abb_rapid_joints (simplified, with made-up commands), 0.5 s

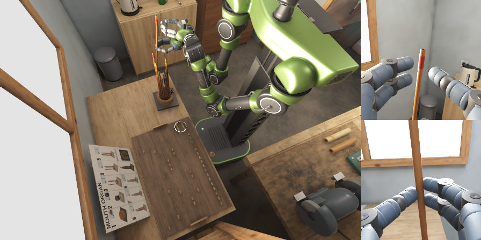R joints 60 -6 133 100 -101 33, 446 -387 1121, 99 10 8, 9 -99 6, 4, tips 0 -11 145, 12 9 146, -12 9 147. L joints -55 30 124 39 -66 69, 398 -330 1309, 63 -77 9, -77 -64 -2, 18, tips 0 18 146, 12 -17 146, -12 -17 147. Torso joints 567. Base. Camera 559 502 1911, -12 -43 -90, -96 28 0
T_ROB_R: MoveAbsJ [59.8,-5.7,132.9,100.2,-101.4,32.8], v10, fine, tool0;
T_ROB_R: g_MoveTo 3.6;
T_ROB_R: Set_thumb [0.0,-11.3,144.8];
T_ROB_R: Set_index [11.5,9.5,146.1];
T_ROB_R: Set_middle [-11.5,9.2,146.7];
T_ROB_L: MoveAbsJ [-55.3,29.6,124.1,39.4,-65.7,69.2], v10, fine, tool0;
T_ROB_L: g_MoveTo 18.3;
T_ROB_L: Set_thumb [0.0,18.4,145.9];
T_ROB_L: Set_index [11.5,-17.0,146.5];
T_ROB_L: Set_middle [-11.5,-17.2,146.9];
Set_torso [566.9];
Set_base [0.0,0.0,0.0];

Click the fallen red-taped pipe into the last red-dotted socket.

T_ROB_R: g_MoveTo 0.0;
T_ROB_R: Set_thumb [0.0,1.2,139.3];
T_ROB_R: Set_index [11.5,-1.3,141.3];
T_ROB_R: Set_middle [-11.5,-1.7,142.3];
T_ROB_L: MoveAbsJ [-55.2,32.1,118.3,40.4,-63.8,65.8], v60, fine, tool0;
T_ROB_L: g_MoveTo 18.5;
T_ROB_L: Set_thumb [0.0,18.3,145.2];
T_ROB_L: Set_index [11.5,-17.5,147.0];
T_ROB_L: Set_middle [-11.5,-17.5,146.3];
Set_base [-0.1,0.0,0.0];
